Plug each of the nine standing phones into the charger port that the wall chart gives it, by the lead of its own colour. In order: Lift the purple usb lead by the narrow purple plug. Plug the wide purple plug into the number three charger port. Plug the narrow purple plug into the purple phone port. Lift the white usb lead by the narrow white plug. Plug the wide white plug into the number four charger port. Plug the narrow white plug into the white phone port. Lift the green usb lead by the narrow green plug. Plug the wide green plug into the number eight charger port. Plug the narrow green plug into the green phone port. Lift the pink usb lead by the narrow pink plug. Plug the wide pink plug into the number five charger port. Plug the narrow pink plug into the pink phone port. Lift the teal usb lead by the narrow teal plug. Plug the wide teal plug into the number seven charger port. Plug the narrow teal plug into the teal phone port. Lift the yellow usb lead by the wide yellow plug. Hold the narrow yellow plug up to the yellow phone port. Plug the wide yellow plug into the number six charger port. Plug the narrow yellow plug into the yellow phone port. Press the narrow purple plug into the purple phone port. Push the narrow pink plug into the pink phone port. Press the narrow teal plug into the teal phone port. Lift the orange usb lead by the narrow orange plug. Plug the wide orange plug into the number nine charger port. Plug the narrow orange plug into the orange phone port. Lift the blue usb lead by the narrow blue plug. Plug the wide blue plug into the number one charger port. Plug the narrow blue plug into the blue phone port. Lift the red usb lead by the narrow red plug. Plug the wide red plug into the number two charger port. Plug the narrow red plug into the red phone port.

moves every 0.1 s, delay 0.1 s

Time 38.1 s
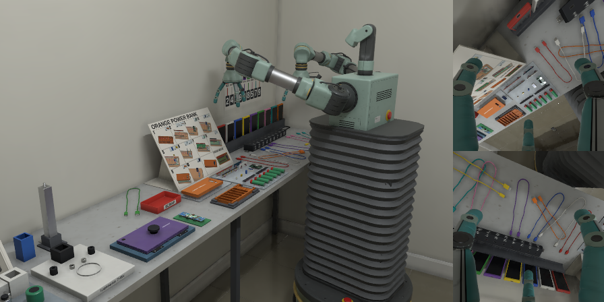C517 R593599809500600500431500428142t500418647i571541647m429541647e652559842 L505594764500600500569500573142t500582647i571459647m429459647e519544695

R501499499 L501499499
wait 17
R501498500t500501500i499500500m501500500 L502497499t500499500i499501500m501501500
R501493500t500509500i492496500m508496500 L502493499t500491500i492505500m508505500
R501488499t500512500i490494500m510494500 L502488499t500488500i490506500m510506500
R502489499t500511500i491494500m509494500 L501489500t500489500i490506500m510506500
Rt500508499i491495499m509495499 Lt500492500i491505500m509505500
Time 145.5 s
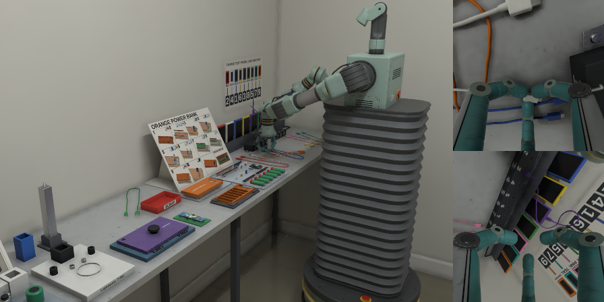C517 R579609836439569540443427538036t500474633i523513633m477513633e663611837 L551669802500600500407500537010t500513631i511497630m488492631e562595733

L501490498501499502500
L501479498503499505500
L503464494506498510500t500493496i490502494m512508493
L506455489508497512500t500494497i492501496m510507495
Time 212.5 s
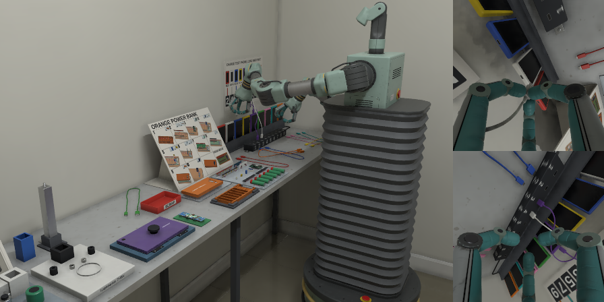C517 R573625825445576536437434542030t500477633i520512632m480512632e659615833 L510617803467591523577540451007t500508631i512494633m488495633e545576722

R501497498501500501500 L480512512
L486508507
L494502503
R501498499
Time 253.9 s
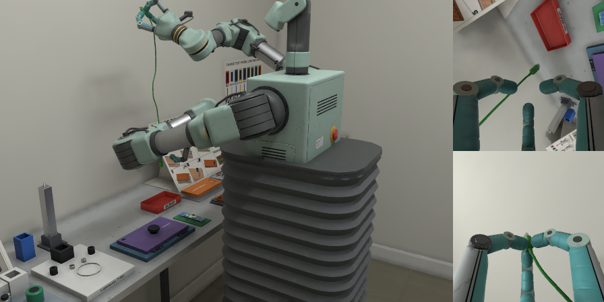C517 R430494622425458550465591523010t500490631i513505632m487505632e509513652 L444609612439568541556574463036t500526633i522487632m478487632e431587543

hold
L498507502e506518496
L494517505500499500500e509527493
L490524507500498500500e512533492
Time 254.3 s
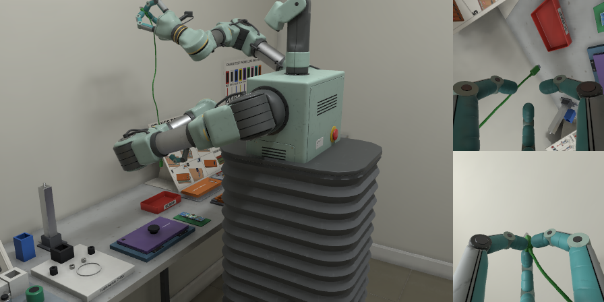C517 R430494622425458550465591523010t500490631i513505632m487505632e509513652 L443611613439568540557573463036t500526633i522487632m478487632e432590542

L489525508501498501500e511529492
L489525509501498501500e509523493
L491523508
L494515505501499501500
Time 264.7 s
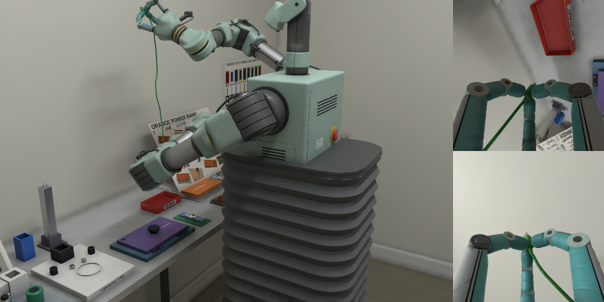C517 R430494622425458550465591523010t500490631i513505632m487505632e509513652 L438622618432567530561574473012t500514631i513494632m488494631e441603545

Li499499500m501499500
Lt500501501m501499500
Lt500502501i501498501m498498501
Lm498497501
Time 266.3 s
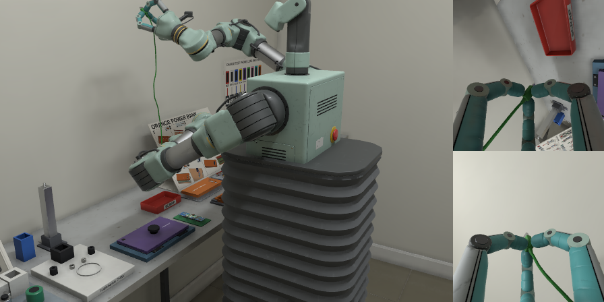C517 R430494622425458550465591523010t500490631i513505632m487505632e509513652 L438622618432567530561574473012t500513633i513493634m488493634e441603545

Lt500496500
Lt500501500i497501498m503501498
Lt500495495i487507491m513507492
Lt500489490i479511484m520511484
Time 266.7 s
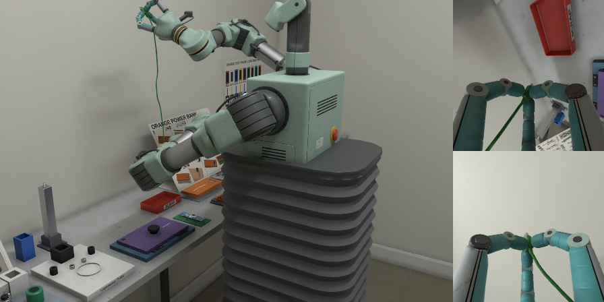C517 R430494622425458550465591523010t500490631i513505632m487505632e509513652 L438622618432567530561574473009t500511632i512494633m488494632e441603545

Lt500484487i476513478m524513478
hold
Lt500485489
Lm524511478
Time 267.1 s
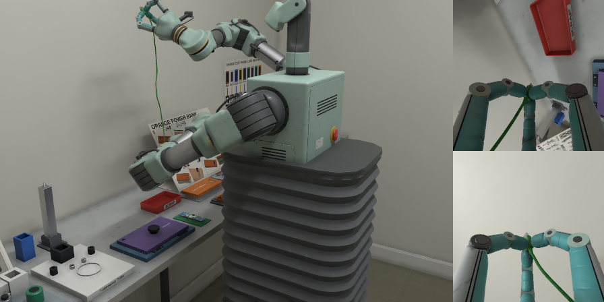C517 R430494622425458550465591523010t500490631i513505632m487505632e509513652 L438622618432567530561574473007t500510631i512495632m489495632e441603545

Li476512478
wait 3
B500497500
B500492500
B500486500
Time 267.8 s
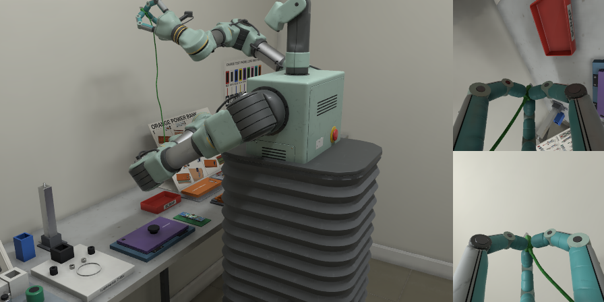C517 R430494622425458550465591524010t500490631i513505632m487505632e510513653 L438622618432567531561574473007t500509631i512494633m489495633e442603546

B500480500
B499474500
B499469500
B499465500
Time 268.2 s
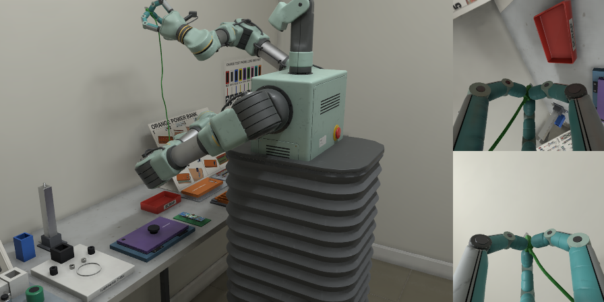C517 R435494630425458550465591524010t500490631i513505632m487505632e516513662 L444622626432567531561574473007t500509631i512494633m489495633e448603555

B500460500
B500455500
B499451500
B499447500
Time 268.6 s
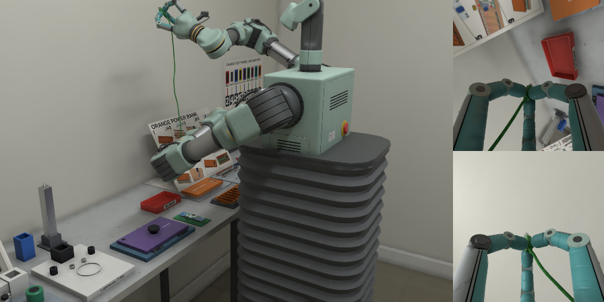C517 R445494644425458550465591524010t500490631i513505632m487505632e526513677 L453622640432567531561574473007t500509631i512494633m489495633e458603570

B499443500
B499439500
B499437500
Lt500487490m525511477 B499434500
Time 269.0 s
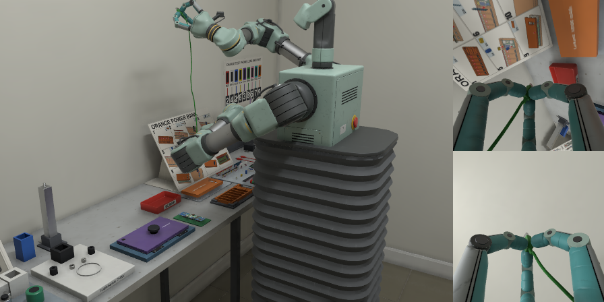C517 R459494664425457550465591524010t500490631i513505632m487505632e541513698 L468622661432567531561574473007t500509631i512494633m489495633e472603591

B499432499
B499430500
B499429500
B499429500
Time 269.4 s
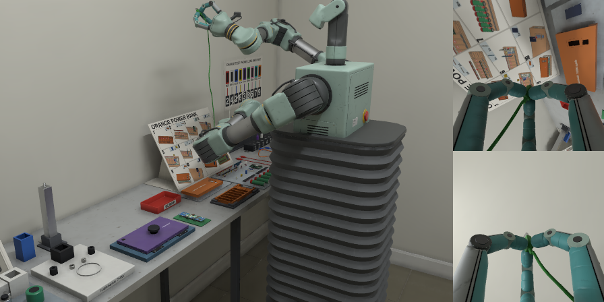C517 R475494689425458550465591524010t500490631i513505632m487505632e557513722 L484622685432567530561574473007t500509631i512494633m489495633e489603615

B499428500
B499428500
B498429500
B498430500
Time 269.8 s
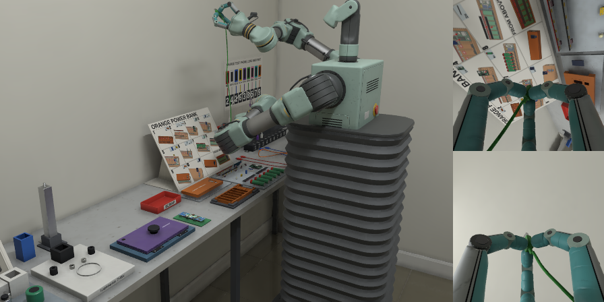C517 R493494714425458550465591523010t500490631i513505632m487505632e575513747 L501622710432567530561574473007t500509631i512494633m489495633e506603640

B499431500
B499433500
B499436499
B499438499
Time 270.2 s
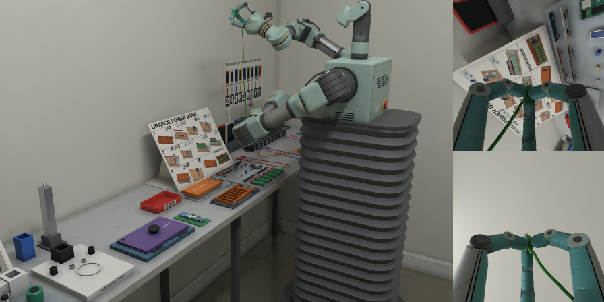C517 R509494738425458550465591523010t500490631i513505632m487505632e591513771 L518622734432567530561574473007t500509631i512494633m489495633e522603664

B499441500
Li475511477m525511476 B499445500
B499449500
B500453500
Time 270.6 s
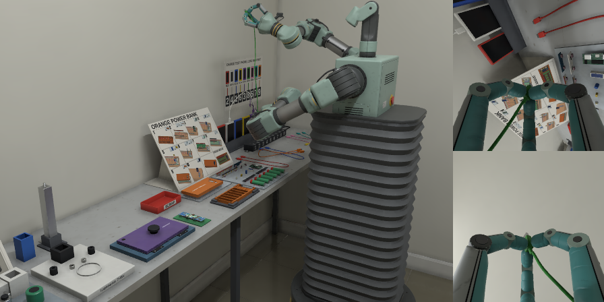C517 R524494759425458551465591523010t500490631i513505632m487505632e605513790 L532622755432567530561574473007t500509631i512494633m489495633e536603683

B500458500
B499462500
B499467500
B500472500
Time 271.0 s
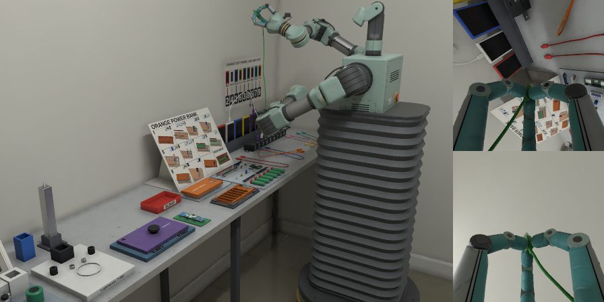C517 R533494773425458551465591523010t500490631i513505632m487505632e614513804 L542622769432567530561574473007t500509631i512494633m489495633e545603697

B500478500
B500484500
B500489500
hold
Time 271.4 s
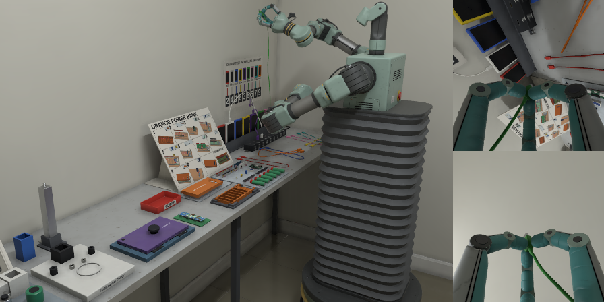C517 R538494781425458551465591523010t500490631i513505632m487505632e618513810 L547622777432567530561574473007t500509631i512494633m489495633e549603703

hold
Lt500487491m526510475
hold
hold
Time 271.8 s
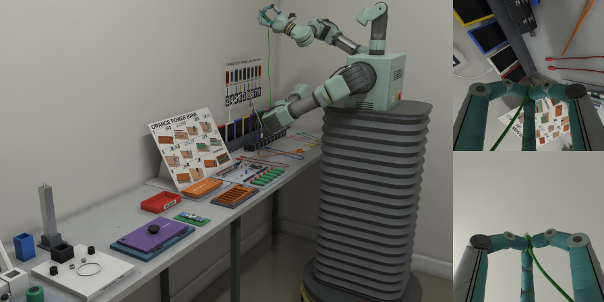C517 R538494780425458550465591524010t500490631i513505632m487505632e618513810 L547622777432567531561574473007t500509631i512494633m489495633e549603704

hold
hold
hold
Lt500489492i474511475
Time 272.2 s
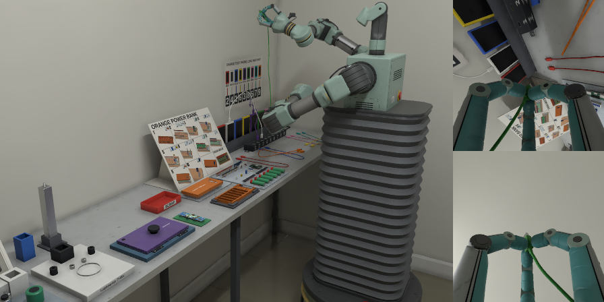C517 R538494781425458551465591523010t500490631i513505632m487505632e618513811 L547622777432567531561574473007t500508631i512494633m489494633e549603704

B500499498
B502495490
B506489476
B509482460
